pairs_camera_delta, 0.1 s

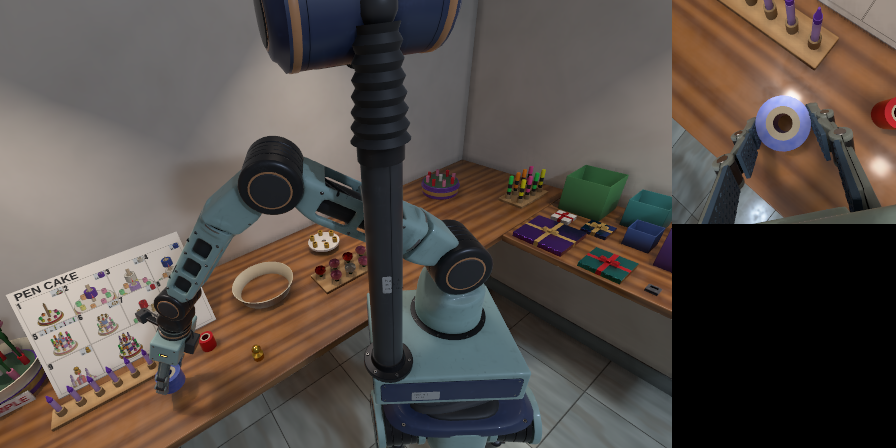R -404 365 806, -33 78 53, 7 -54 84, 56. Base. Camera 773, -11 -84 -53

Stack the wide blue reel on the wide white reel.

position x=+36 y=-32 z=+24 rotation rx=+0.6 ry=+3.5 rz=+1.7 grip=-12
